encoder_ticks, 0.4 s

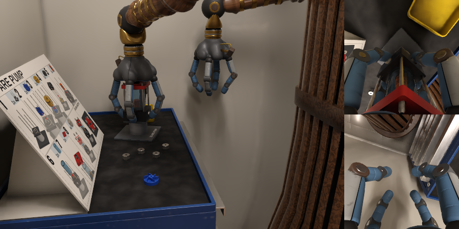R joints -3 -42 13 121 9 -79 18, 203 -332 103, 0 0 -100, 89 -45 0, 66, tips 0 -43 179, 42 0 179, 0 42 179, -42 0 179. L joints -5 31 -73 65 31 -77 140, 480 -182 73, -1 0 -100, -31 -95 0, 69, tips 0 43 180, 44 0 179, 0 -46 179, -45 0 179. Torso joints 844. Base. Camera 490 804 382, -11 -94 -31, -99 13 -2
2018,1566,2198,3421,2149,1146,2253,66,0,-43,179,42,0,179,0,42,179,-42,0,179,1989,2400,1213,2791,2397,1174,3642,69,0,43,180,44,0,179,0,-46,179,-45,0,179,844,0,0,2048

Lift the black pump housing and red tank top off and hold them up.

2018,1566,2198,3421,2149,1146,2253,66,0,-43,179,43,0,179,0,43,179,-43,0,179,1989,2399,1212,2790,2394,1175,3644,50,0,15,167,7,1,161,0,-8,161,-8,0,161,844,0,0,2048
